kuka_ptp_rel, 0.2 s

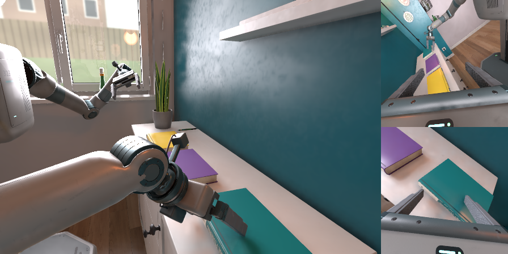R joints 10 71 -9 108 -109 54 -12, 618 -500 38, 64 22 -74, 48 -86 16, 127. L joints 35 46 2 110 121 -98 114, 487 265 252, -4 -91 -41, -88 22 -41, 128. Torso joints 603. Camera 427 -832 361, 35 90 -27, 93 -36 2

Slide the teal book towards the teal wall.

R: PTP_REL {A1 -0.12, A2 0.08, A3 0.04, A4 0.04, A5 0.04, A6 -0.08, A7 0.02}
R: GRIP(128.0)
L: PTP_REL {A1 0.02, A2 -0.01, A3 -0.03, A4 0.13, A5 0.00, A6 0.08, A7 0.13}
